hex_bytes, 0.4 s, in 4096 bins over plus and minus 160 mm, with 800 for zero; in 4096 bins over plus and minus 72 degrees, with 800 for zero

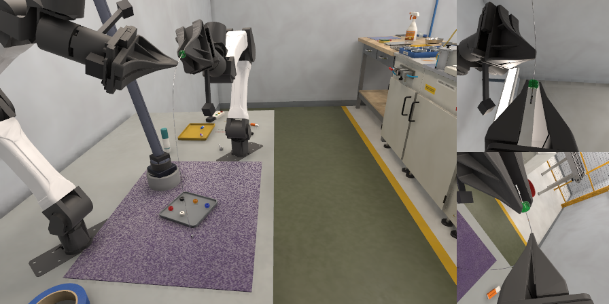R -108 81 544, 91 42 3, 40 -84 -36, 0. L -91 76 591, -29 -49 -82, 94 -30 -16, 13. Camera 487, -3 44 90, 100 7 0

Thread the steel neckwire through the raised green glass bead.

800800800800800800FFF8B87F58AD800800800DE1
